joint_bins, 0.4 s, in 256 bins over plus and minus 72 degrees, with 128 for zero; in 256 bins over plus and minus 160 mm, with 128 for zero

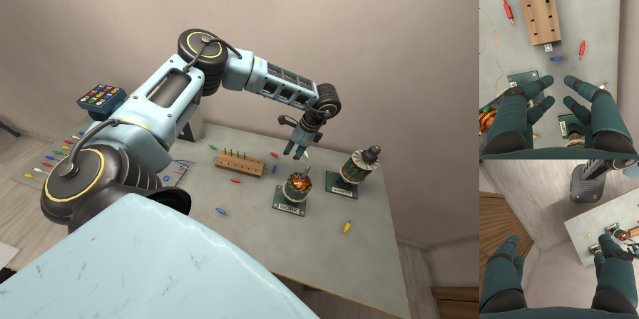R joints 24 145 4 91 -33 115 94, 272 -388 590, 0 0 -100, 0 100 0, 112, tips 19 -66 131, 19 66 131, -19 66 131, -19 -66 131. L joints 99 29 -116 83 -83 76 65, 523 173 151, -2 13 -99, 97 24 1, 14, tips 18 15 131, 19 -16 131, -19 -15 131, -19 15 131. Torso joints 773. Base. Head 42 54. Camera 107 49 644, 43 39 -81, 67 -74 0

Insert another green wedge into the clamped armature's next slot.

128 128 128 129 128 128 128 255 128 128 128 128 128 128 128 128 128 128 128 128 128 159 119 144 118 120 128 32 128 128 128 128 128 128 128 128 128 128 128 128 129 128 128 128 128 128
